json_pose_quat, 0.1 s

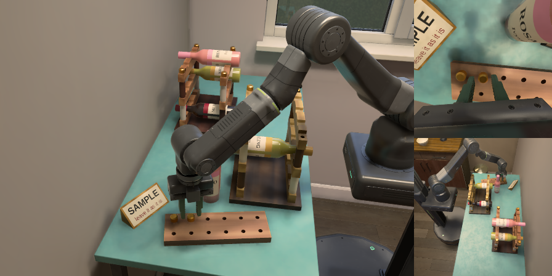R 618 300 48, 0 0 -100, -91 -42 0, 33. Base. Camera 452 985 757, 15 -82 -55, -98 -19 1
{"arm": {"position": [0.618, 0.300, 0.048], "rotation": [0.001, -0.842, 0.540, -0.001], "gripper": 0.033}, "base": [0.000, 0.000, 0.000]}

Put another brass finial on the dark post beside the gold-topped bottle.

{"arm": {"position": [0.618, 0.299, 0.036], "rotation": [0.001, -0.844, 0.536, -0.001]}}
